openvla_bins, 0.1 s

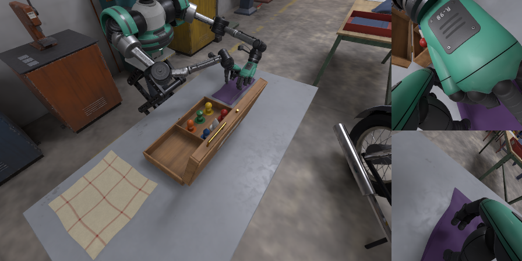R 209 -311 1109, 4 66 75, 63 -60 49, 42, tips 15 19 124, 24 75 126, 6 75 125, -10 41 66, -21 39 60. L 276 -267 1065, 5 65 75, 62 -61 49, 41, tips 15 -18 125, 24 -75 126, 6 -75 125, -10 -40 66, -21 -39 60. Base. Camera 681, -5 -66 -75

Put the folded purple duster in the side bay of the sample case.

129 133 134 128 126 127 111 128 128 128 128 128 128 128 128 128 128 128 128 128 128 128 128 133 134 128 128 128 110 128 128 128 128 128 128 128 128 128 128 128 128 128 128 128 128 128 128
